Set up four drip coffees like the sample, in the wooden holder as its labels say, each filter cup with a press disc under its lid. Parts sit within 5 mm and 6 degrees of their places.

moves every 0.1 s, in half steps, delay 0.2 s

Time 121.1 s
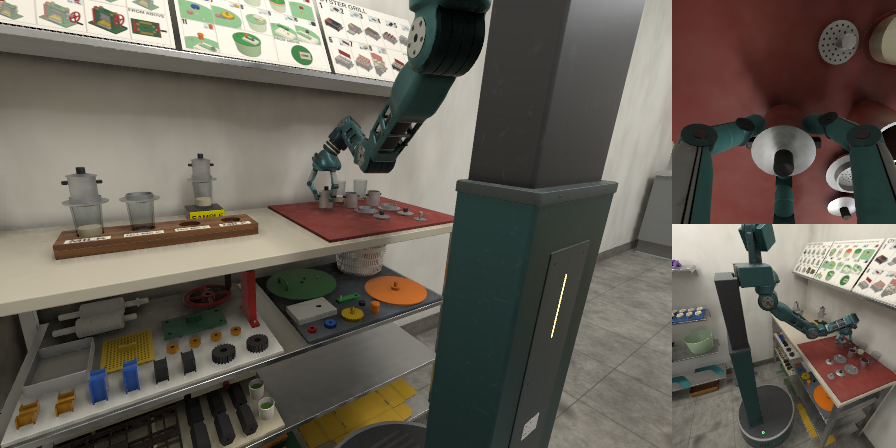C516 R494552531500600500600500502044t500469652i526515652m473515652e529515471

R465482451
R461486449
R453484441
R441482429
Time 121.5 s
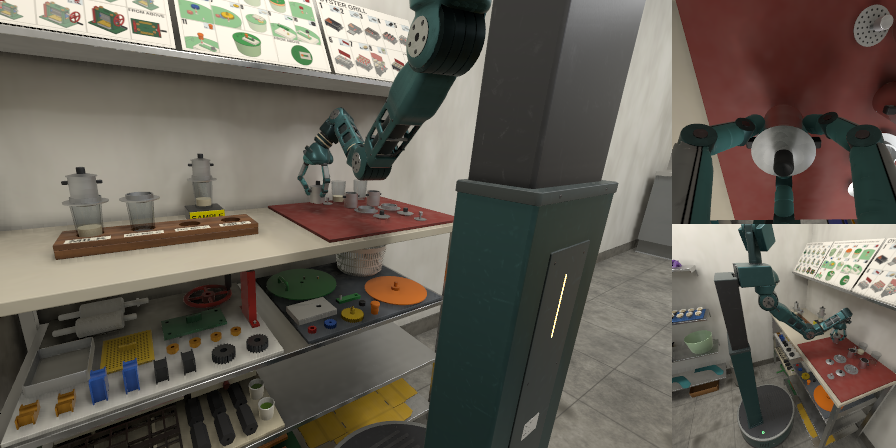C516 R487548521500600501600500502044t500469652i526515652m473515652e526518466

R431478419
R425476417
R423476421
R421478423
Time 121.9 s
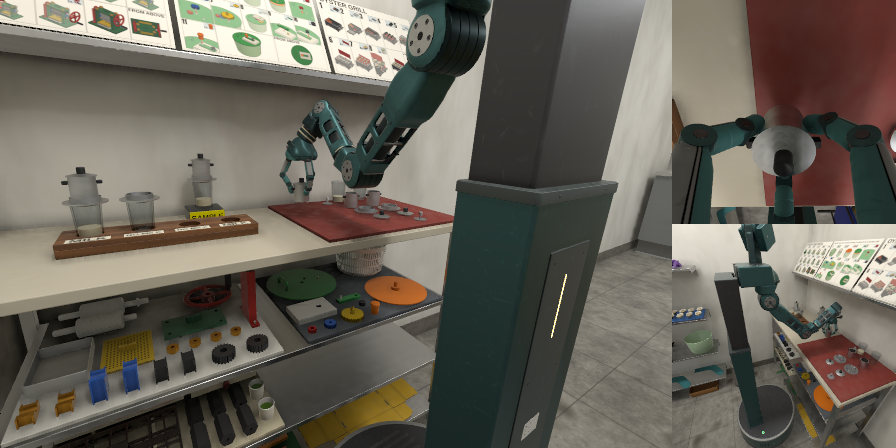C516 R474543505500600501600500502044t500470652i526515652m473515652e519523459

R417478425
R415476428
R415476430
R413476434
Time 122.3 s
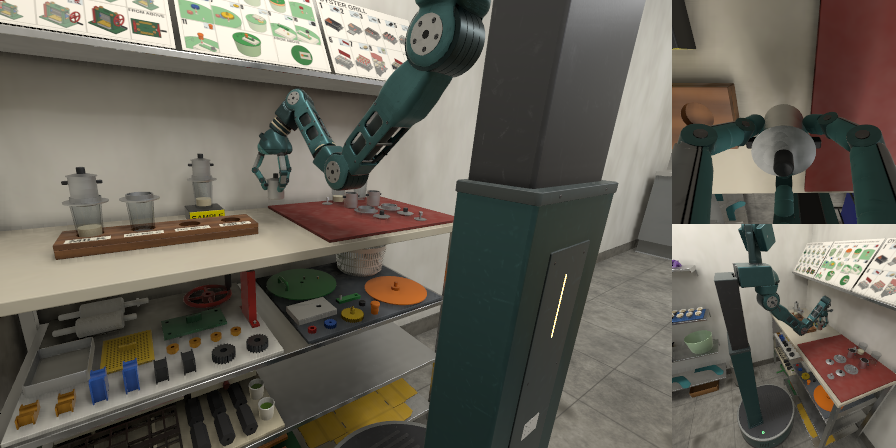C516 R456538489500600500600500502044t500470652i526515652m473515652e509523452

R411476436
R409476436
R409476438
R407476440
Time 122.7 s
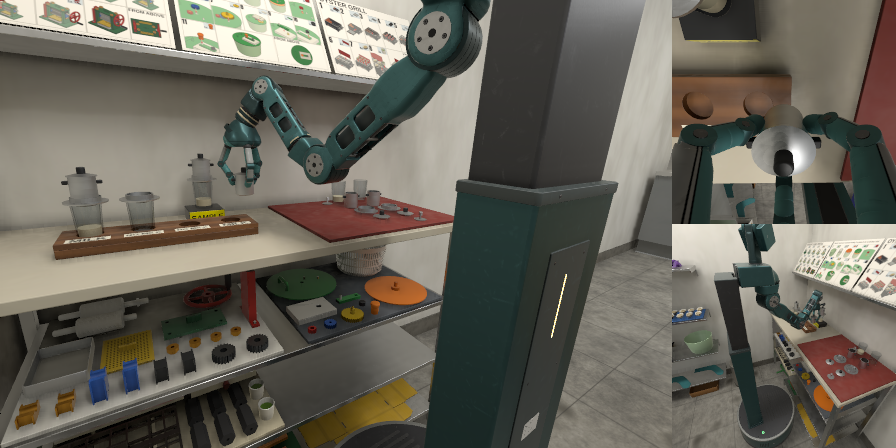C516 R434533472501600500600499502044t500470652i526515652m473515652e493516444

R407476440
R407476440
R407476442
R405476442
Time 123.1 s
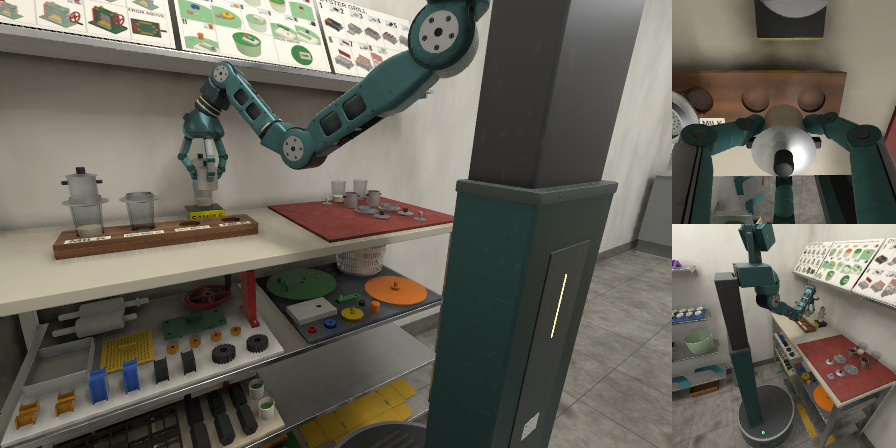C516 R416528461501600500600499502044t500470652i526515652m473515652e484509438

R407478442
R411482446
R421488451
R447500467
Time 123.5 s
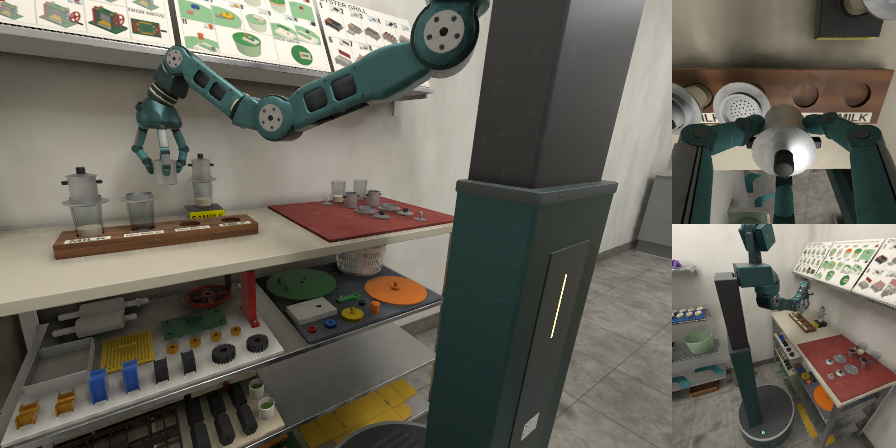C516 R396524448501600500600499502044t500470652i526515652m473515652e472494431

R472510483
R488510496
R496504502
hold
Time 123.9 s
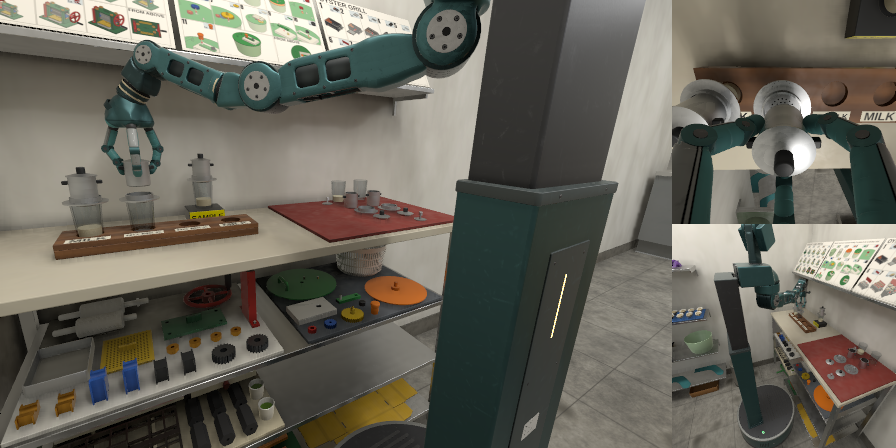C516 R386524441501600500600499502044t500470652i526515652m473515652e466480426

hold
R500510502
R498522504500502500500
R498524504
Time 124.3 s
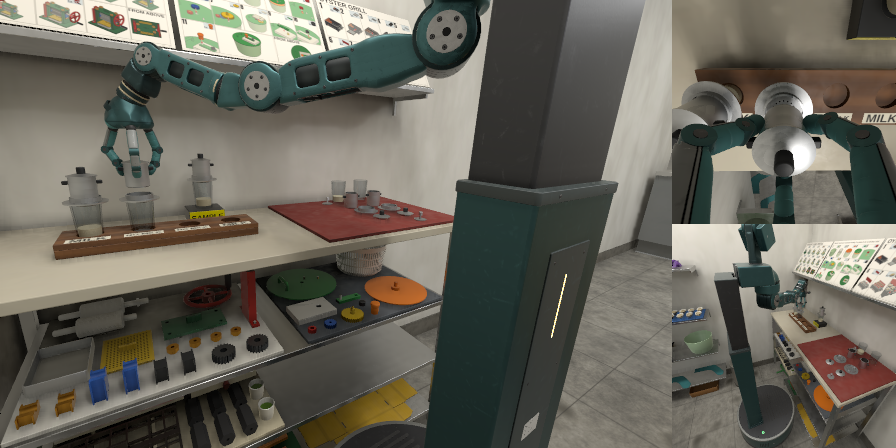C516 R386525442500600500600500502044t500470652i526515652m473515652e466480426

R500520502
R502518500
R502514500t500508497i489494496m511493496
R500508500t500503499i496498499m504498499
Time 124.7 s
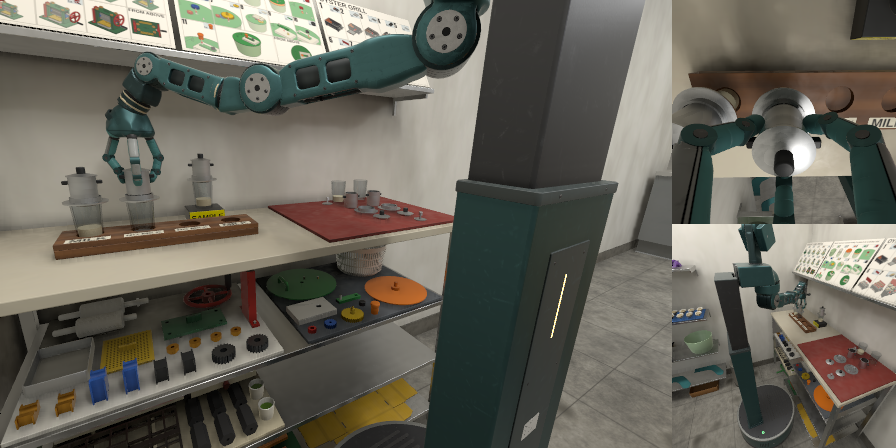C516 R385530442500600500600500501044t500470652i526515652m473515652e466481427

R500506500t500499500i501500500m499500500
Rt500499500i501501500m499501500
Rt500498500i502501500m499501500
Rt500498500i502501500m498501500
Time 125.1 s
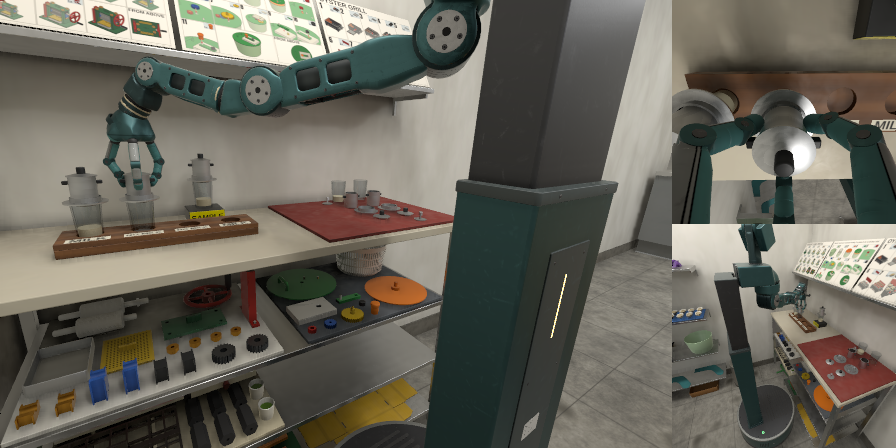C516 R385532442500600500600500501048t500468652i527516653m472516653e466482427

Rt500494500i505503500m495503500
Rt500489500i509505500m491505500
Ri509505500m492505500
hold
hold
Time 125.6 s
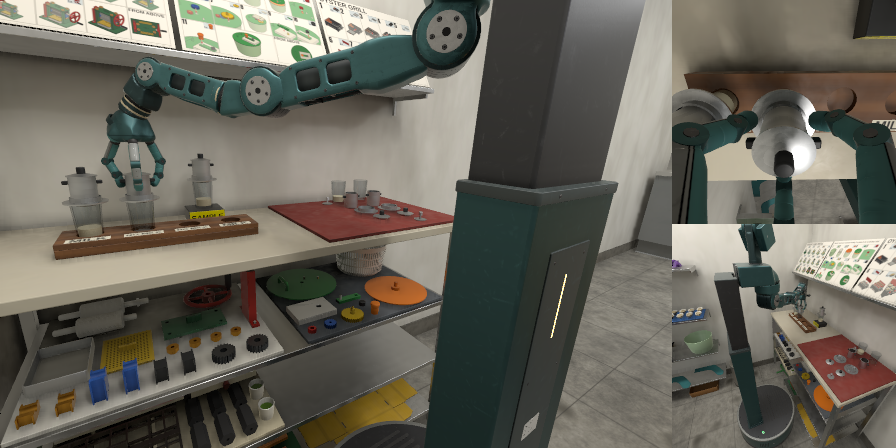C516 R385532442500600500600500501063t500459652i534520653m466520653e467482426

R500498500
R500494500
R500484500
R500472500
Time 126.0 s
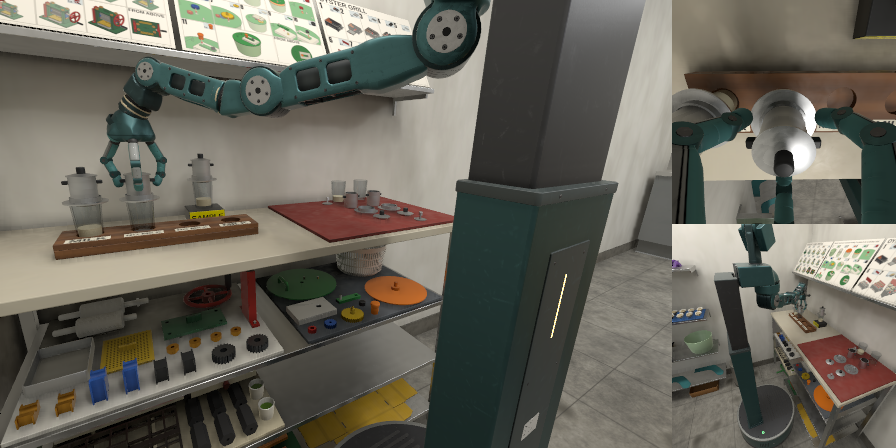C516 R385532442500600500600500501071t500456652i538522653m462522653e467482426

R500454500
R504440502
R518440512500502504500
R538452523500504508500t500501500i499499500m501499500
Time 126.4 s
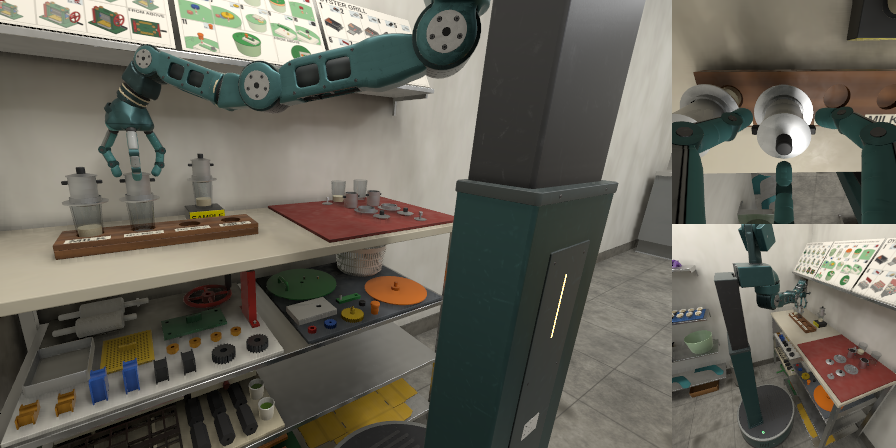C516 R385524442500600500600500501071t500456652i538522653m462522653e466480427

R561462537502506510500
R577466551502508510500
R587478560502508508500
R589492566502508508500
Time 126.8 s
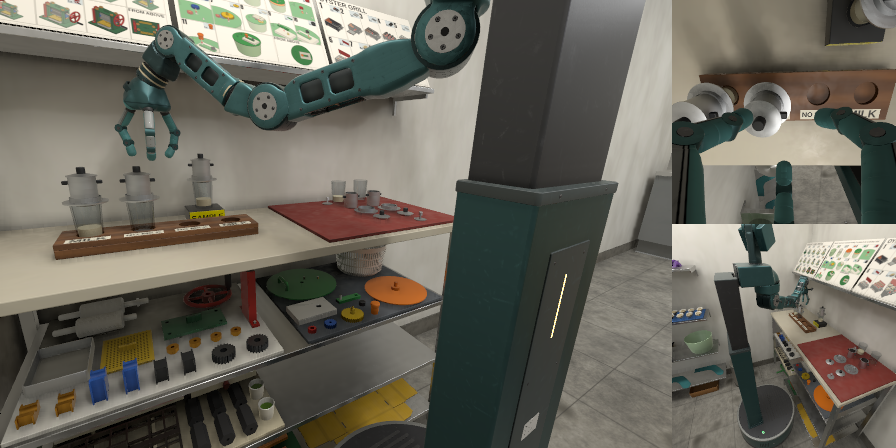C516 R395513448493600502600507498070t500456652i537522653m463522653e469489429

R587504570502510506500
R585512572500510504500
R583516575500510504500
R583520575500512504500
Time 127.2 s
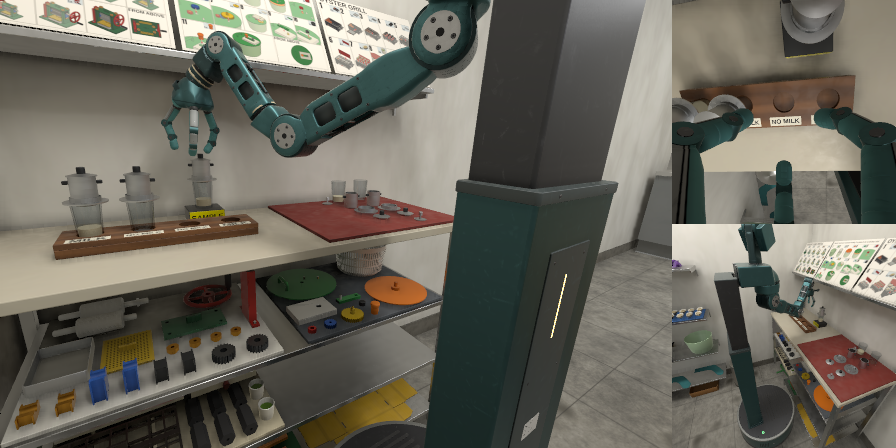C516 R415512464486599504599514490069t500457652i537521653m463521653e482505440

R583522575502514502500
R581522575502514502500
R579520575500514504500
R577520575500516502500
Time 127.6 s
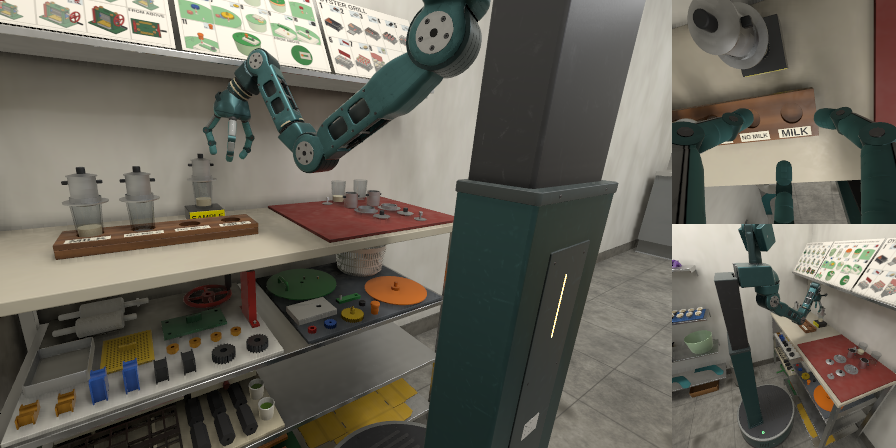C516 R431516479484598506597517482069t500457652i537521653m463521653e491512446

R575520577502520502500
R575518579502524502500
R575516579500526504500
R573512579500526504500
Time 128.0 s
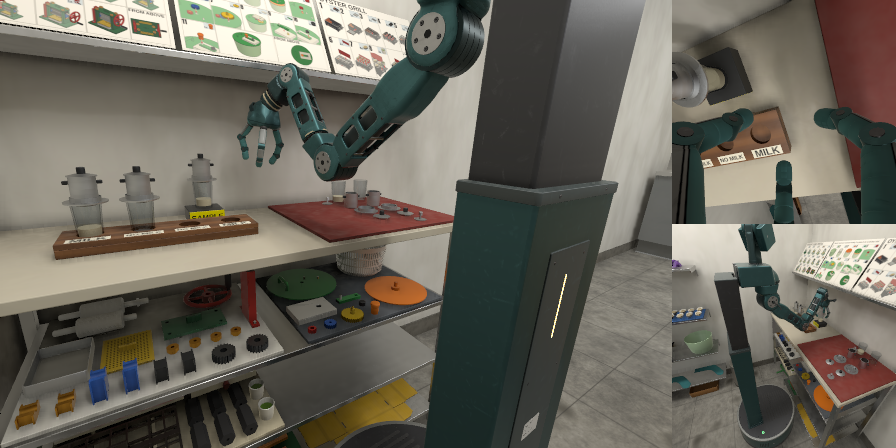C516 R448520495482598509593520470069t500457652i537521653m463521653e502517453

R571512581500528502500
R571512583500532502500
R571510583500532504500
R573512581502530504500
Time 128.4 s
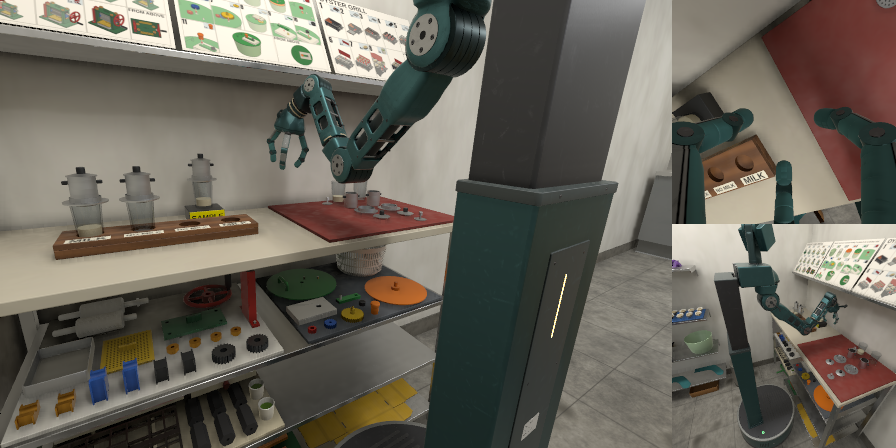C516 R464523513482598513584522451069t500457652i537521653m463521653e512519459

R573514581502528502500
R571518581502524502500
R569518581502518502500
R569520583502512502500
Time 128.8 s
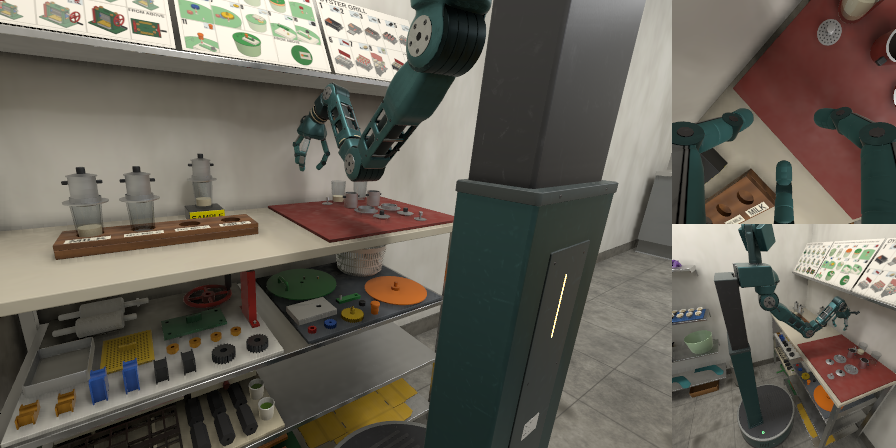C516 R482527533482597517569525432069t500457652i537521653m463521653e523518465

R568520585502508500500
R566520585502506500500
R563518583
R557518577
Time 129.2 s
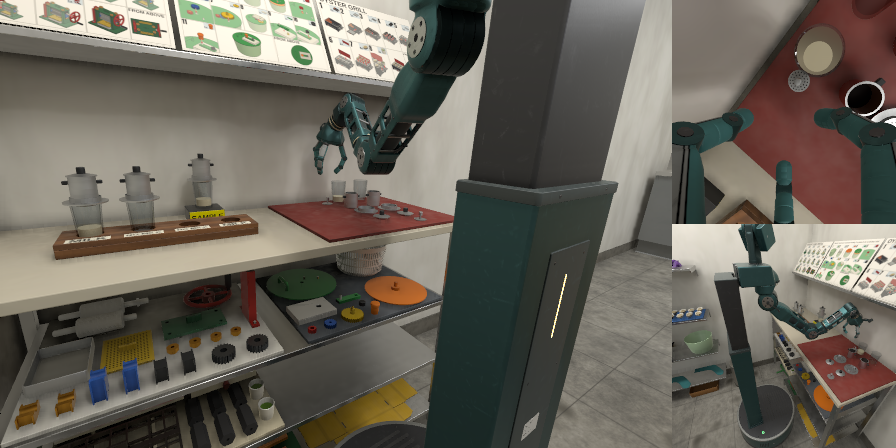C516 R495531549483597518565525428069t500457652i537521653m463521653e529515471

R543514559
R527508538
R512502518
hold
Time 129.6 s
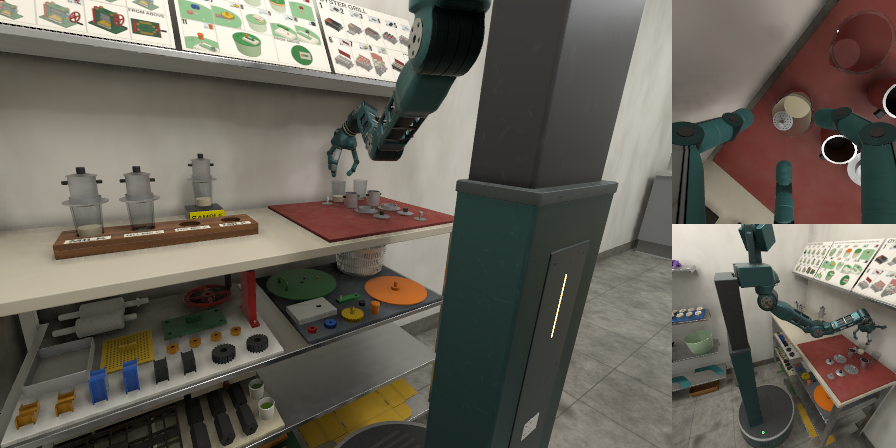C516 R506534564483597519564525427069t500457652i537521653m463521653e536506478

hold
hold
R496524500
R494548500
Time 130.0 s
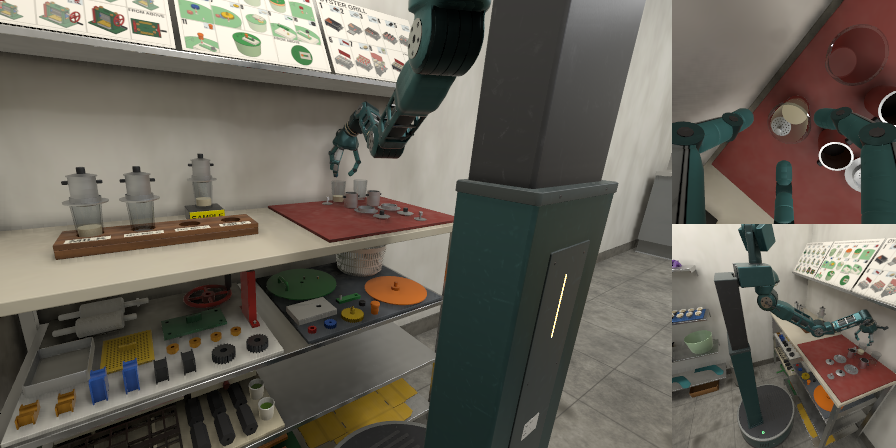C516 R507534565483597519564526428069t500457652i537521653m463521653e537504480

R496558500
R498550500t500503500i497498500m503498500
R502536500t500505500i495497500m505497500
R502520500t500505500
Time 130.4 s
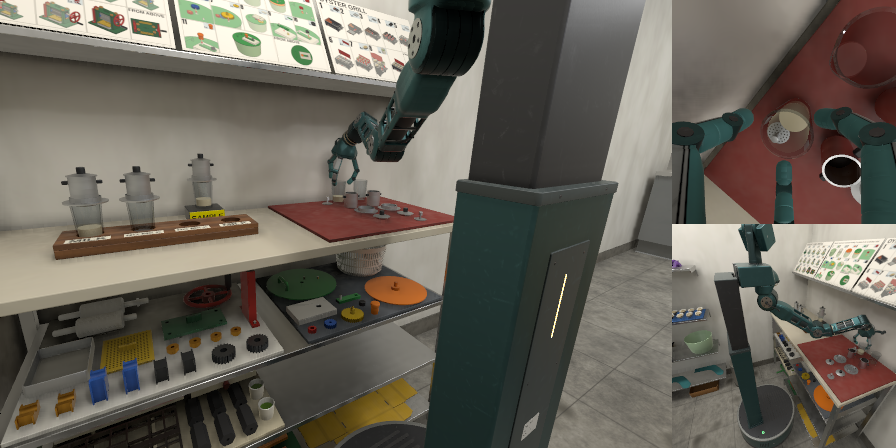C516 R506544565483597519564526428069t500457652i537521653m463521653e537507478

R500510500t500505500i495497500m505497500
Rt500505500i495497500m505497500
Rt500505500i495497500m505497500
R500500500t500505500i499500500m505497500
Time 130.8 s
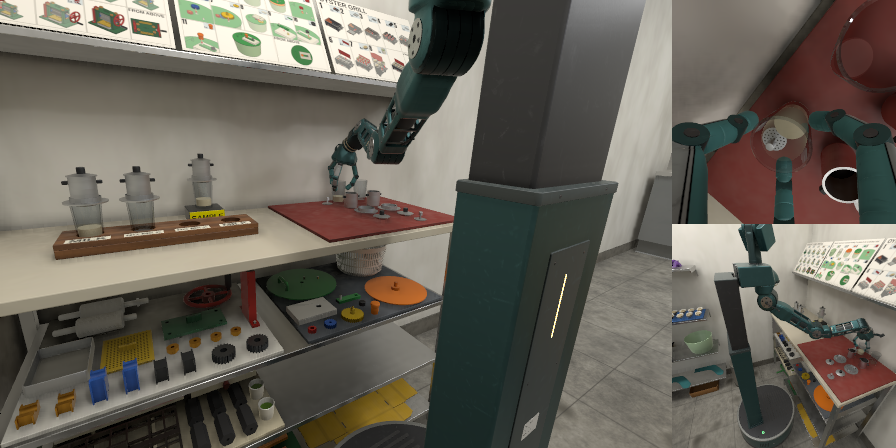C516 R506548566483597519564526428057t500463652i532518653m468518653e537508477

Rt500502499i496498498m504498498
Rt500506498i490494497m509495497
R500498500t500511496i485491494m514492494
R500484498i484491494m515492494
R498466496t500511497
R488448484500496500500
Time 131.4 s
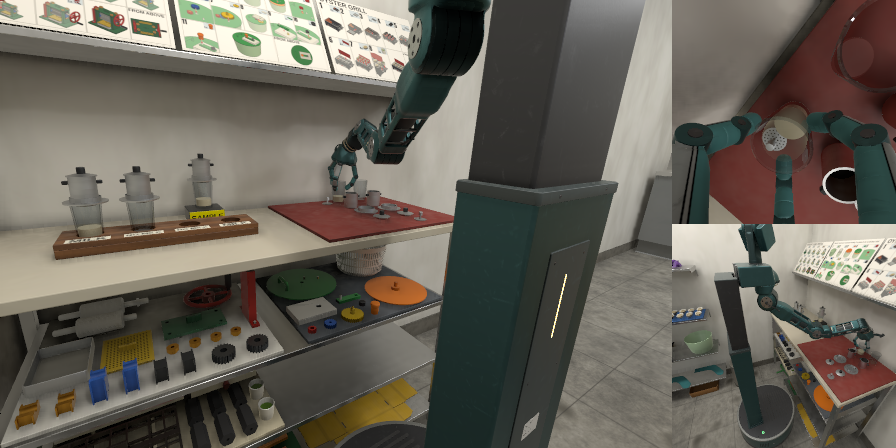C516 R506548565483597519564526428051t500466652i530517652m471517652e537508477

R473438466500492500500
R455446443500488500500
R439462423500486500500
R432478413500482500500
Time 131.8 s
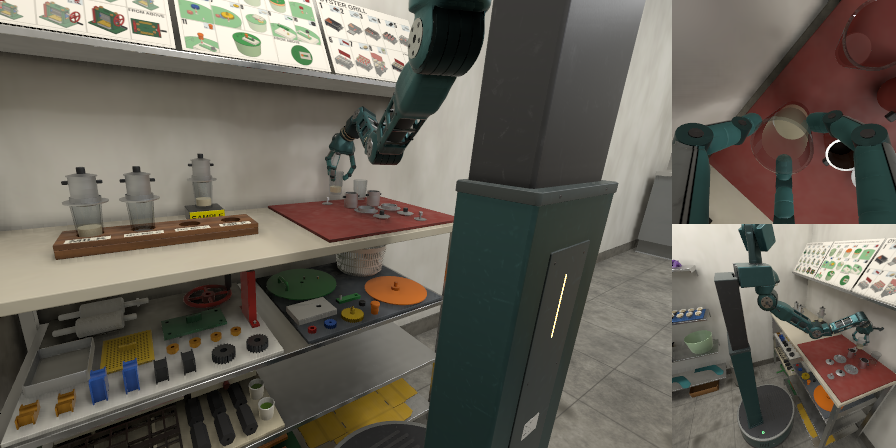C516 R502537561482597519567526430051t500466652i530517652m471517652e535509477

R432488415498482500500
R443496427498484500500
R453500441498488500500
R453504441498488500500
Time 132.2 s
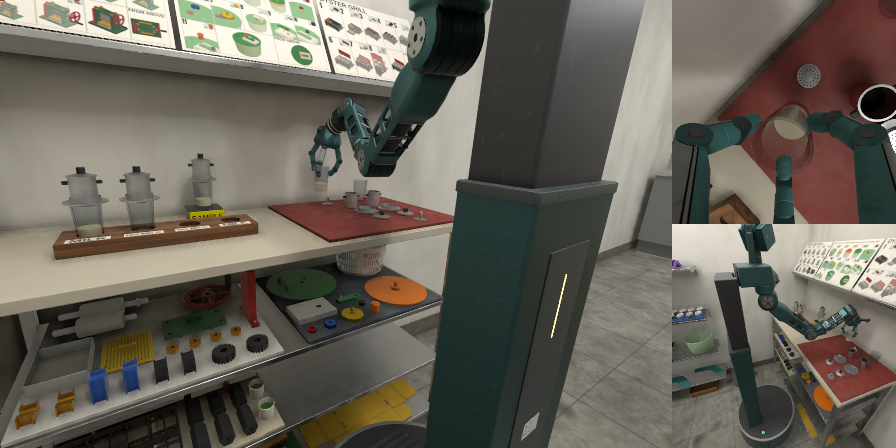C516 R488533543480597517575526439051t500466652i530517652m471517652e529516469

R449504435498486500500
R441504423498482500500
R432504413500482500500
R430504411500482500500
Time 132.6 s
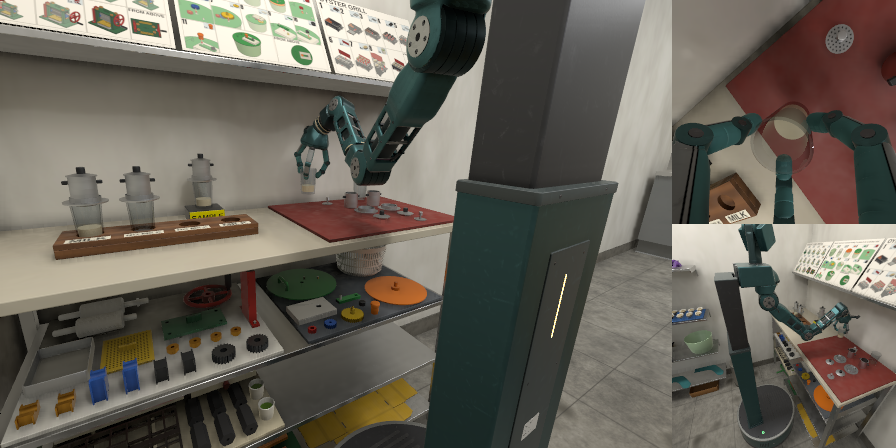C516 R477533529479597514581526447051t500466652i530517652m471517652e525521463

R430506411500482500500
R430506411498480500500
R430504411498480500500
R432504411498482502500
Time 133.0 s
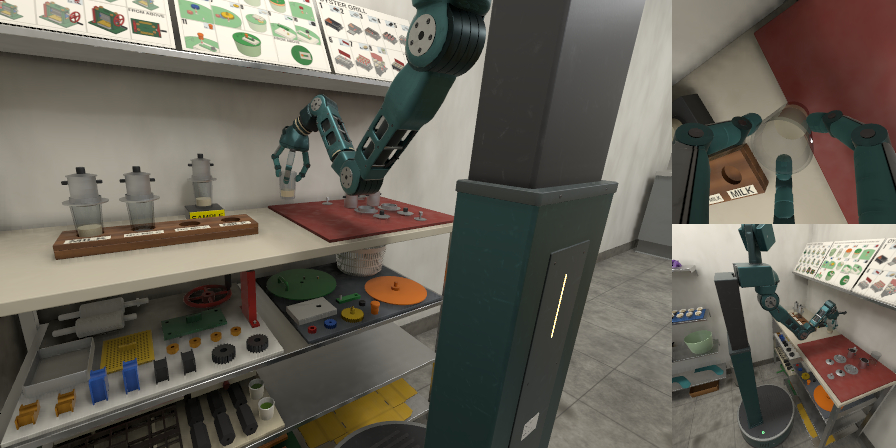C516 R460535507477597511588525460051t500466652i530517652m471517652e517527452

R430504411500482502500
R430504411500482500500
R430504411500482500500
R434504415500482500500
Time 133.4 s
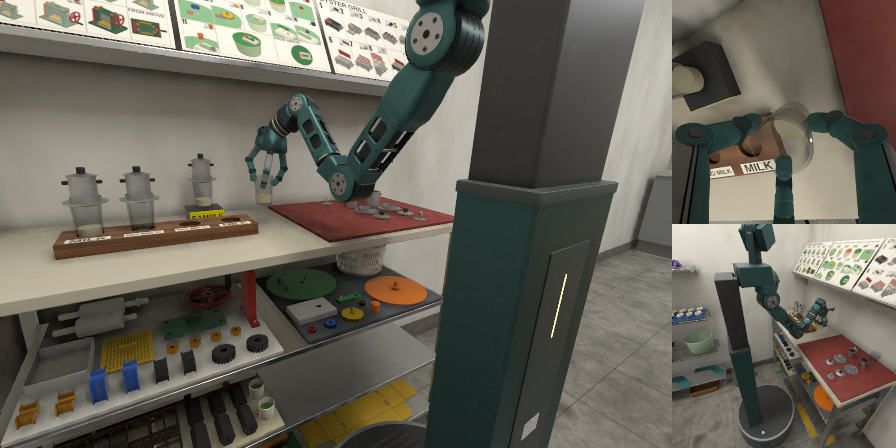C516 R447536490476597508592526471051t500466652i530517652m471517652e512529445

R439504423498482500500
R455502443498486502500
R471500463500492502500
R488500482
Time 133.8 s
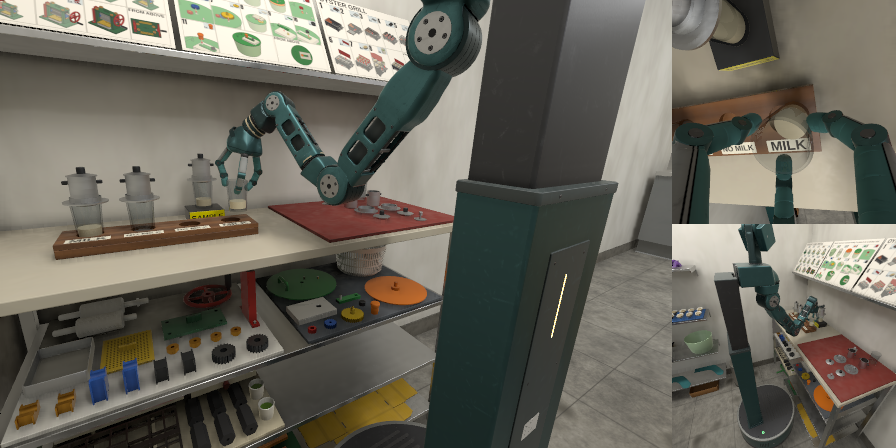C516 R433537472475597504595525483051t500466652i530517652m471517652e505529438

hold
hold
hold
R500512500i485492495m515493495
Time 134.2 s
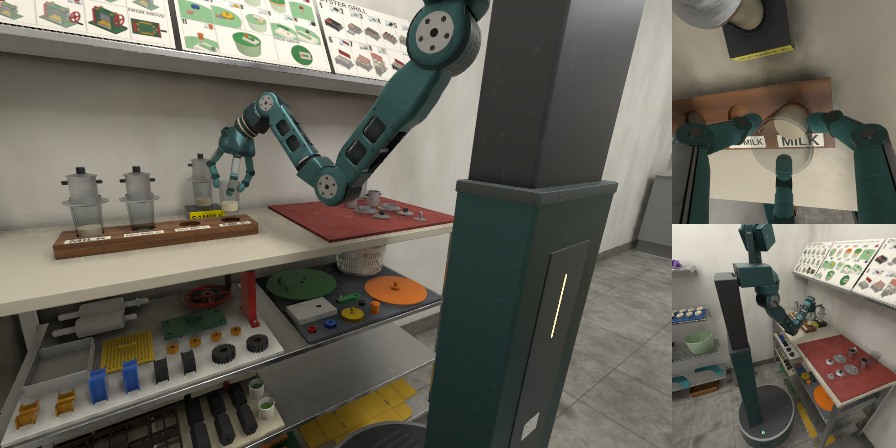C516 R430537469474597504595526485051t500466652i530517652m471517652e504529436

R500524500500500498500
R500528500m515493495
R500524500m515493495
R502518498m515493495
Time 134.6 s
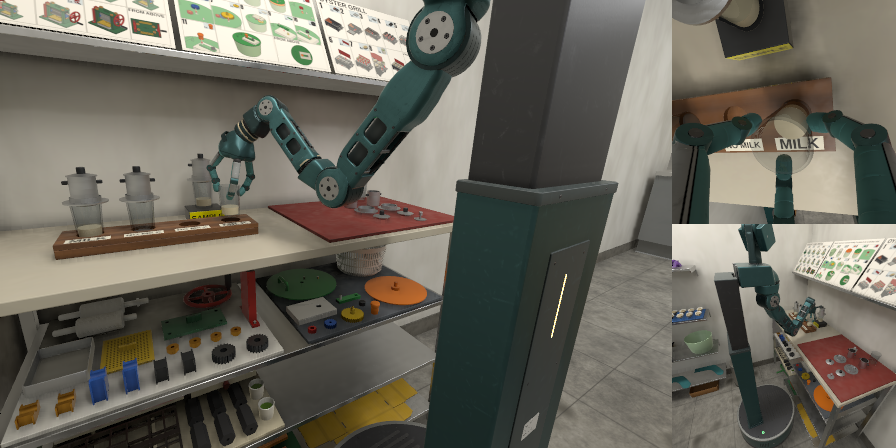C516 R430541469475597504596525485051t500466652i530517652m471517652e505530435

R500514498t500508498i489494497m511495497
R500510500t500503499i496498499m504498499
R500508500t500499500i501500500m499500500
Rt500499500
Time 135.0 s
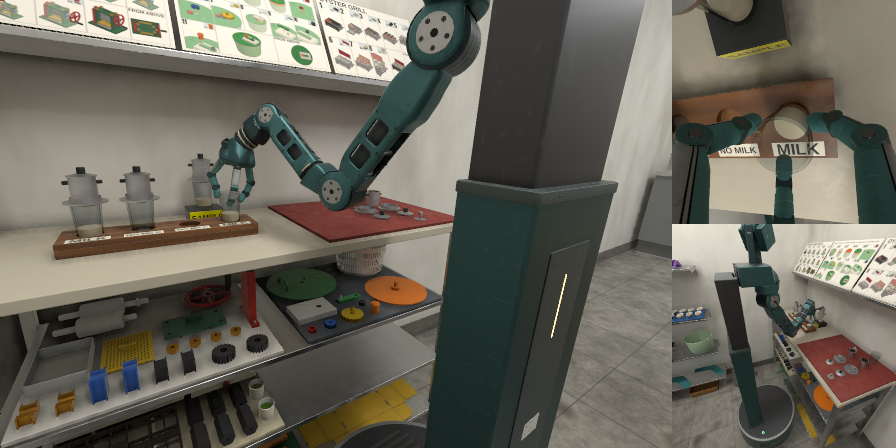C516 R430545469475597504596525485051t500466652i530517652m471517652e506531434

Rt500498500i501501500m499501500
Rt500498500i502501500m498501500
Rt500494500i505503500m494504500
Rt500491500i507504500m492505500
Rt500494500
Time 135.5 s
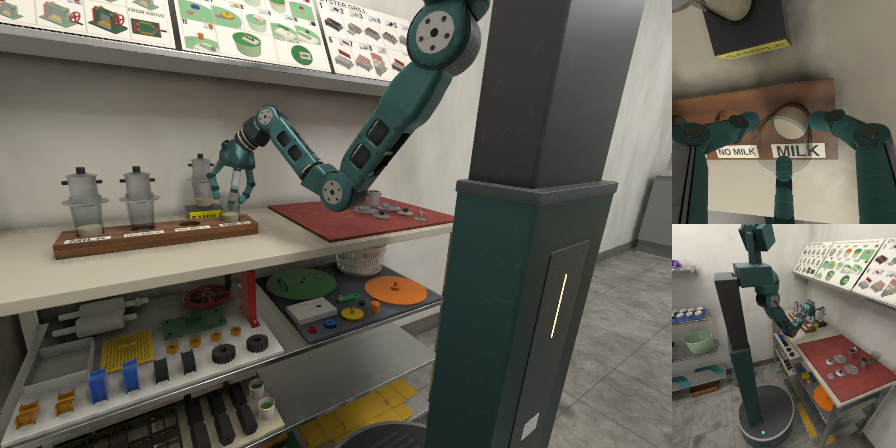C516 R430546469475597504596525485057t500463652i532519653m469518653e507532433

Rt500497500
hold
R500492500
R500476500
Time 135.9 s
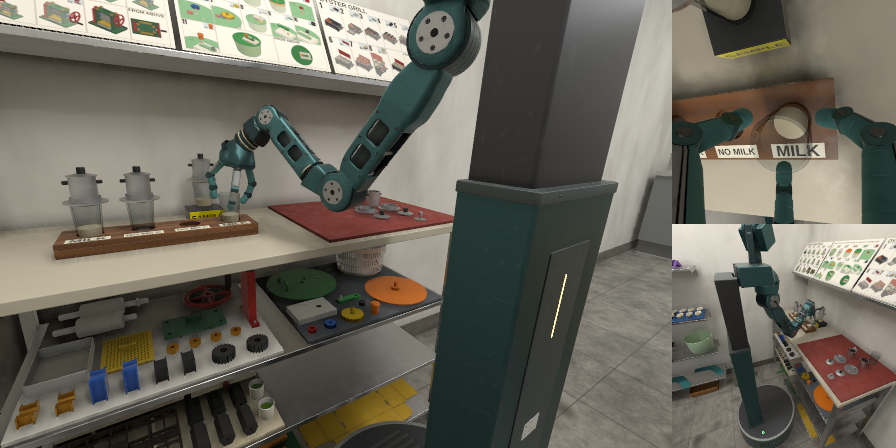C516 R430546469475597504596525485072t500456652i538522653m462522653e507532433

R500458502
R502444502
R510446512500502500500t500502500i497498500m503498500
R527462530500506500500t500506499i492496498m508496498
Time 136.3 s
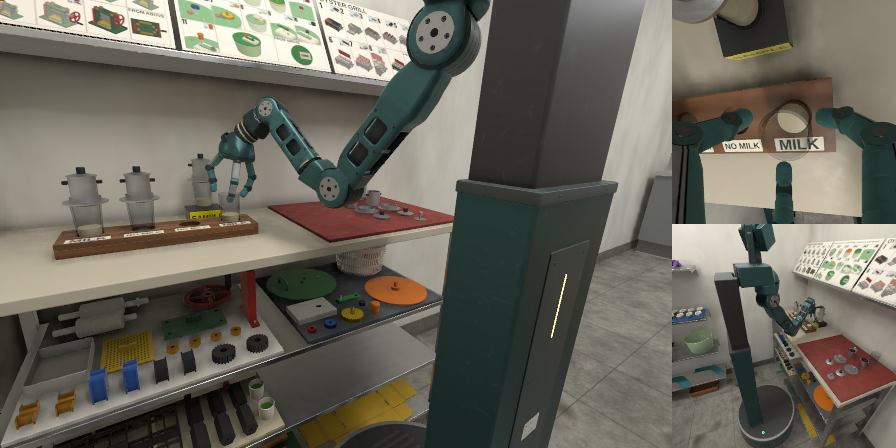C516 R430539469475597504596525485072t500456652i538522653m462522653e505530435

R539480541498510500500t500502500i497498500m503498500
R541492545498510500500t500499500i502501500m499501500
R541498547500510500500i504502501
R547500551500512500500
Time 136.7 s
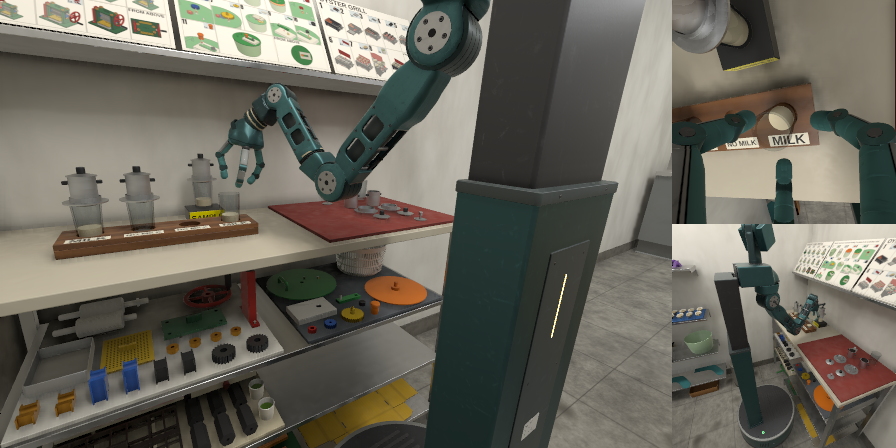C516 R436532475475597505595525480063t500459652i534520652m466520652e504527439

R555502561500514498500
R565502575500516498500
R573502583500518500500
R576502585502520500500
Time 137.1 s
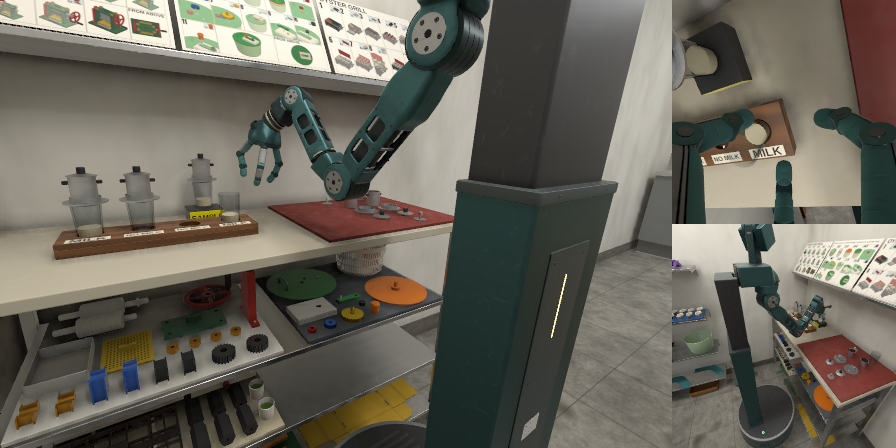C516 R447532488476597507593525471069t500457652i537521653m463521652e509528444

R575502583502520500500
R575502583500520500500
R575502583500520500500
R574502585500520500500
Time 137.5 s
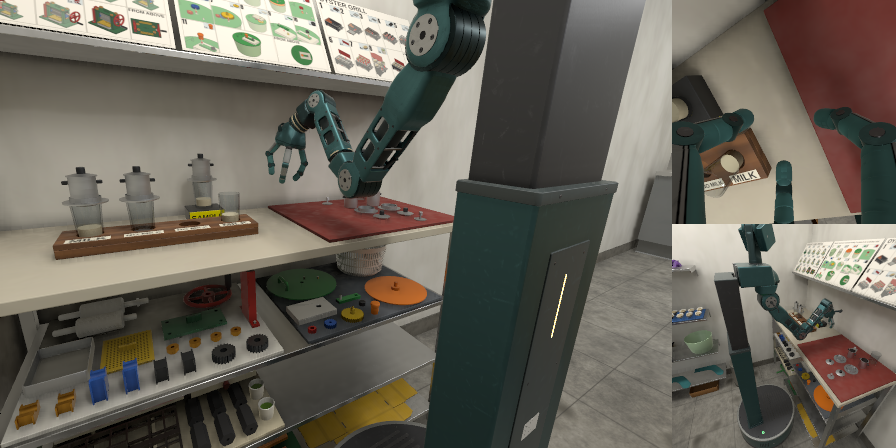C516 R464533506477597511587526458069t500457652i537521653m463521652e517527451

R574502585502520500500
R576500585502518500500
R575500583502518498500
R575502583500520498500
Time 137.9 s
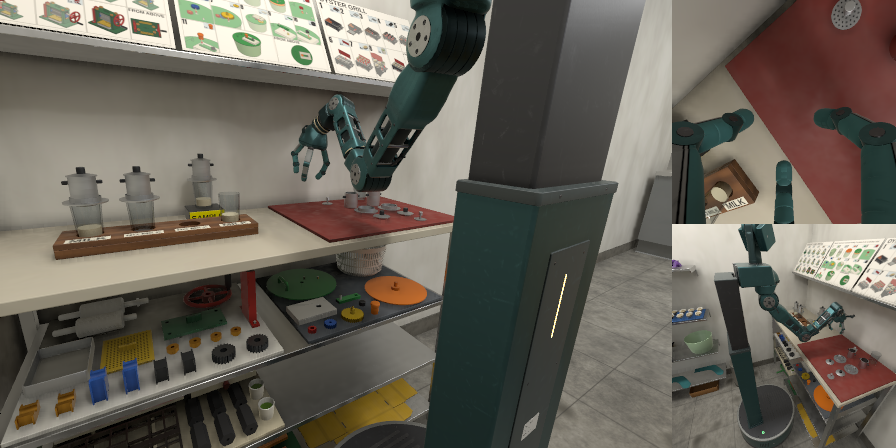C516 R482533527479597514579526445069t500457652i537521653m463521652e527524461

R573502583500520500500
R575502583502520500500
R576502585502520500500
R575500583502520500500
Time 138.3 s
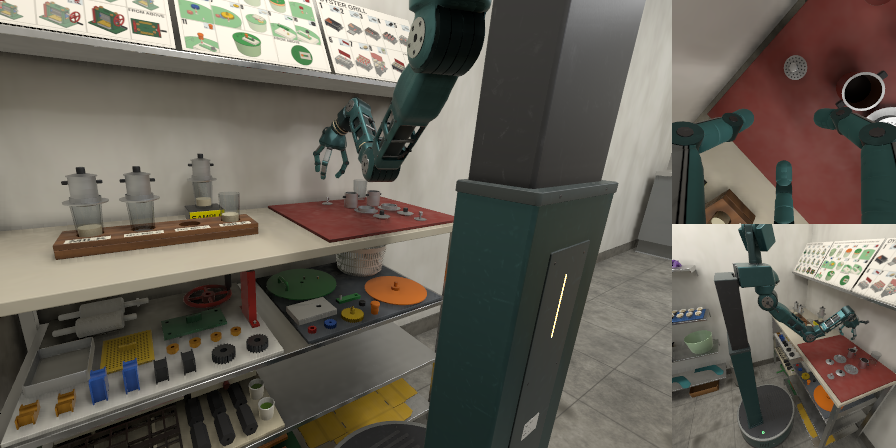C516 R497534543481597516572525435069t500457652i537521653m463521652e532519467

R575500583502520500500
R573502583502520500500
R571502581502518500500
R563500573502516500500
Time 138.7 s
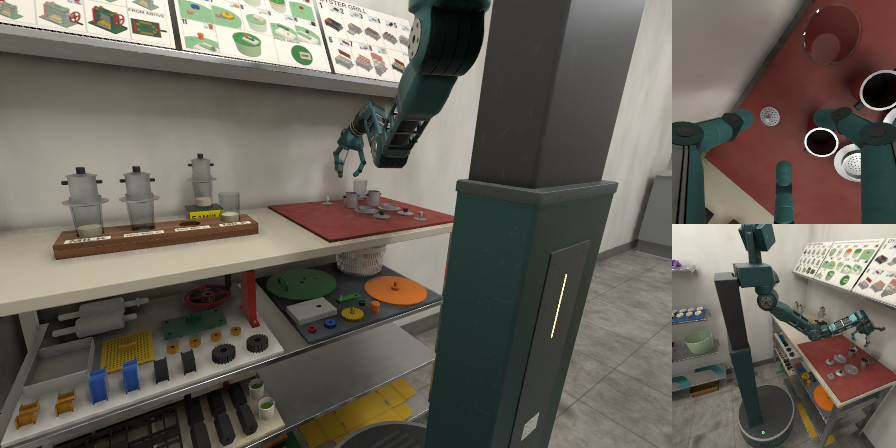C516 R513534561483597519561525425069t500457652i537521653m463521652e539511476

R553500561502514498500
R541500547502510498500
R523498530502506500500
R508498512502504500500
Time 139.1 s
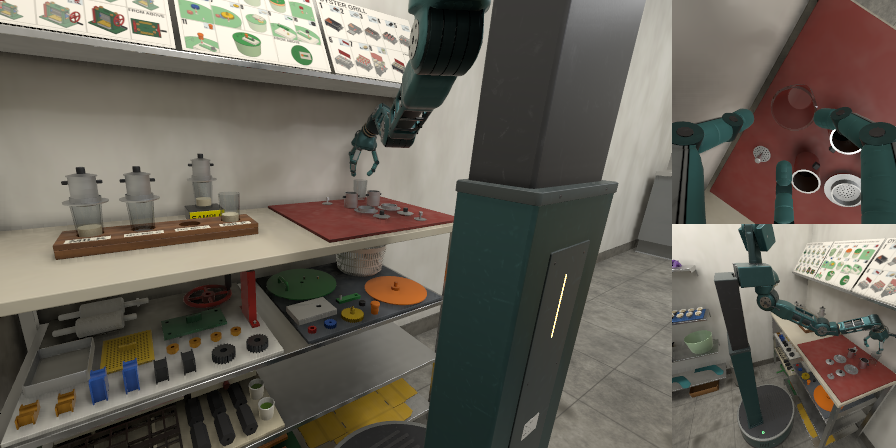C516 R527535576486597521552525418069t500457652i537521653m463521652e545497484

hold
hold
hold
hold
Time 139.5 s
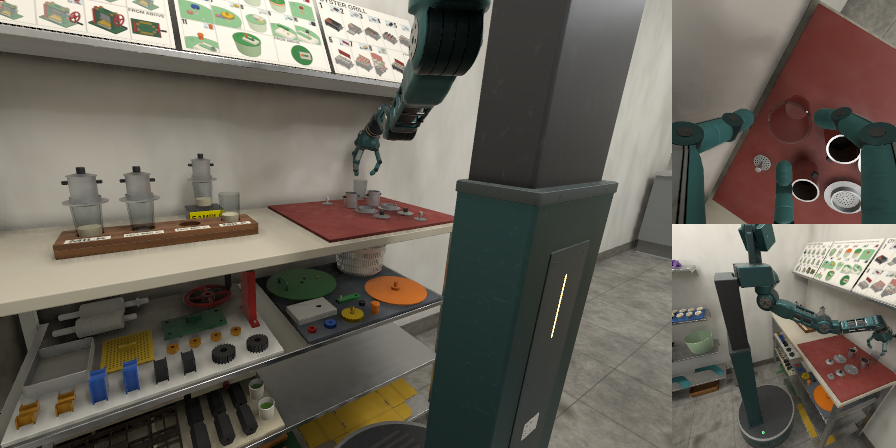C516 R529534579487597522550526417069t500457652i537521653m463521652e546492486

R500524502
R498548502
R498556502
R498550502t500502500i497499500m502499500
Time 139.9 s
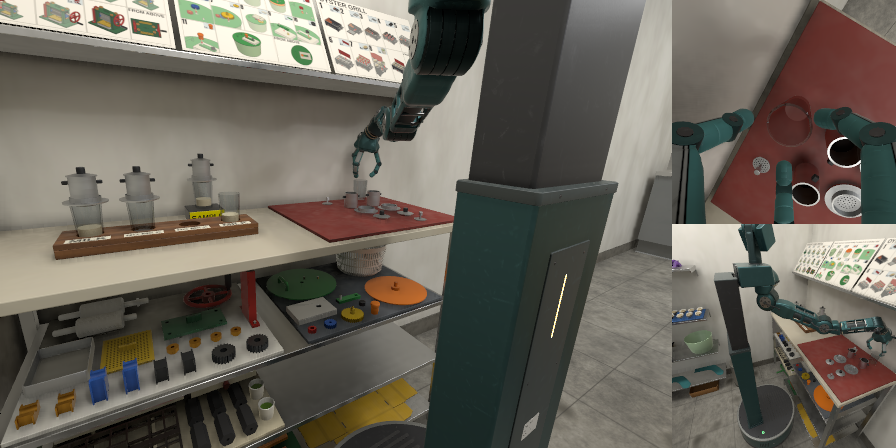C516 R529538579487597522550525417069t500457652i537521653m463521652e546492486

R500534500t500504500i496497500m504498500
R500520500t500504500
R500510500t500504500i495497500m504498500
R500504500t500504500i495497500m504498500
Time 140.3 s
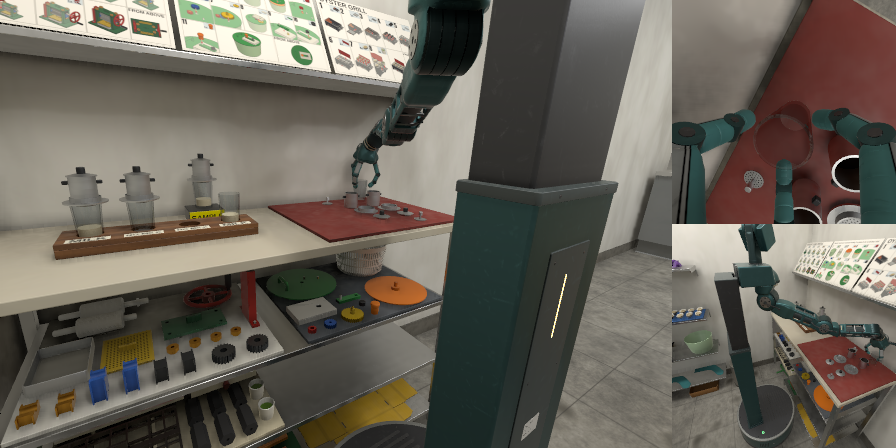C516 R528548579487597522550525417062t500460652i534520653m466520652e546493486

Rt500504500i495497500m504498500
Rt500504500i495497500m504498500
Rt500499500i500500499m504498500
Rt500502500i496498499
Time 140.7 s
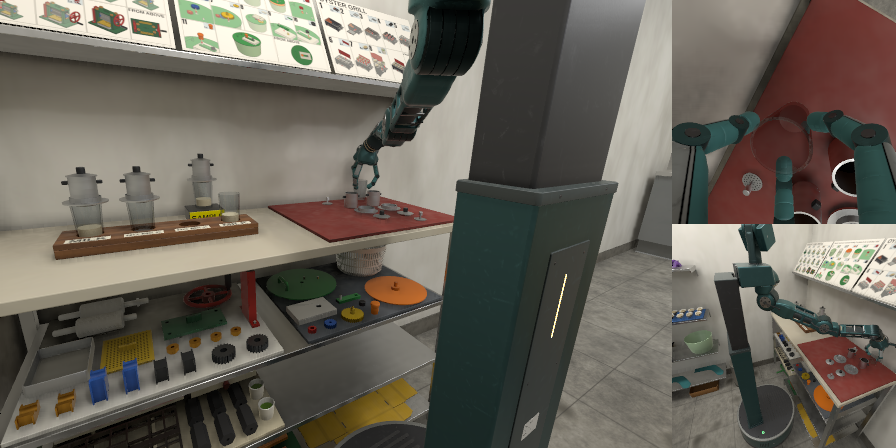C516 R529548579487597522550526417054t500464652i530517653m470518652e546493486

R500498500t500507499i491495497m508496498
R500486500t500512497i485491495m512493495
R498468498i485491495m513492495
R488446486500496500500
R475432468500492500500
R461436447500488500500
